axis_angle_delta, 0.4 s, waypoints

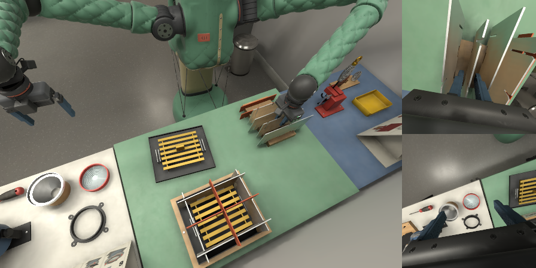R 601 -691 298, 0 0 -100, 0 100 0, 110. L 715 138 97, 0 0 -100, -99 -12 0, 25. Camera 1060 -351 810, -46 16 -87, 29 96 2

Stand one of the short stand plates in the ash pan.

right position: 0.0 0.0 0.0; rotation: -0.87 0.06 -0.50 0.1
left position: 0.0 0.0 -0.1; rotation: -0.69 -0.72 0.01 0.2; gripper: 0.4
